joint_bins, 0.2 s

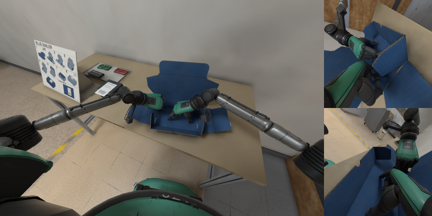R joints 56 34 -67 93 83 -60 -44, 453 -10 813, 1 1 -100, 2 100 1, 70, tips 15 -12 123, 16 103 125, 6 43 74, -10 40 66, -22 39 59. L joints 47 54 -61 108 69 -37 -58, 507 113 838, 56 -2 -83, 1 100 -1, 0, tips 18 -39 105, 19 -53 108, 7 -45 63, -10 -43 56, -22 -42 51. Torso joints 261. Base. Head 10 45. Camera 121 14 1310, 62 12 -77, 17 -98 -2

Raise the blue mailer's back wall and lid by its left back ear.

138 134 135 145 131 115 143 163 128 128 128 128 128 128 128 128 128 128 128 128 128 128 128 127 129 128 130 127 128 129 0 128 128 128 128 128 128 128 128 128 128 128 128 128 128 128 128 128 128 128 128 128
